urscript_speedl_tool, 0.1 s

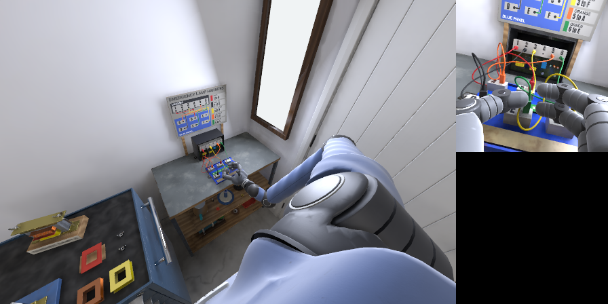R -8 785 725, -60 9 80, 78 -15 61, 10, tips 0 -17 158, 15 16 160, -15 16 160. Base. Head -41 41. Camera 1642, 0 66 75, 100 0 0

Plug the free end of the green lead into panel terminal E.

speedl(in_tool([0.000, 0.000, 0.000, 0.00, 0.00, 0.00]), a=5)
rq_move(236)
set_thumb([0.000, 0.000, 0.000])
set_index([0.000, 0.000, 0.000])
set_middle([0.000, 0.000, 0.000])
set_base([0.000, 0.000, 0.00])
set_head([0.00, 0.00])
